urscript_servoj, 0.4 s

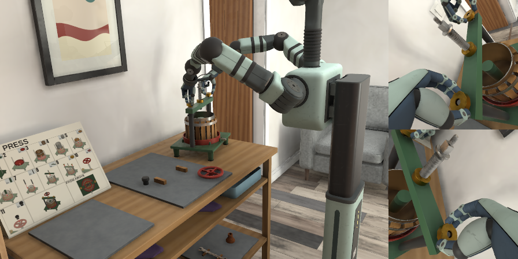R joints 126 24 52 76 37 -26 -63, 621 -114 278, -2 0 -100, 76 65 -1, 26, tips 11 19 104, 20 56 104, 5 60 104, -8 34 51. L joints 132 31 53 96 39 -14 -51, 567 111 277, 0 0 -100, -83 56 0, 27, tips 13 -20 104, 20 -59 105, 5 -60 104, -8 -34 50. Torso joints 821. Base. Camera -401 1368 643, 58 -76 -30, -80 -59 -5
servoj([2.1906, 0.4224, 0.9150, 1.3233, 0.6393, -0.4577, -1.1062]) # right
rq_move(172) # right
set_thumb([0.011, 0.019, 0.104]) # right
set_index([0.020, 0.056, 0.104]) # right
set_middle([0.005, 0.060, 0.104]) # right
set_ring([-0.008, 0.034, 0.051]) # right
servoj([2.3081, 0.5327, 0.9234, 1.6721, 0.6887, -0.2418, -0.8900]) # left
rq_move(170) # left
set_thumb([0.013, -0.020, 0.104]) # left
set_index([0.020, -0.059, 0.105]) # left
set_middle([0.005, -0.060, 0.104]) # left
set_ring([-0.008, -0.034, 0.050]) # left
set_torso([0.821])
set_base([0.000, 0.000, 0.0000])

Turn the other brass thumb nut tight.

servoj([2.2282, 0.2199, 0.9503, 1.3609, 1.0454, -0.1139, -0.3012]) # right
rq_move(220) # right
set_thumb([0.015, 0.030, 0.102]) # right
set_index([0.019, 0.052, 0.103]) # right
set_middle([0.005, 0.053, 0.102]) # right
set_ring([-0.008, 0.034, 0.048]) # right
servoj([2.2170, 0.4441, 0.7928, 1.3119, 0.4127, -0.9245, -1.6110]) # left
rq_move(210) # left
set_thumb([0.013, -0.025, 0.103]) # left
set_index([0.020, -0.057, 0.105]) # left
set_middle([0.005, -0.057, 0.104]) # left
set_ring([-0.008, -0.035, 0.047]) # left
set_base([0.000, 0.000, -0.0001])
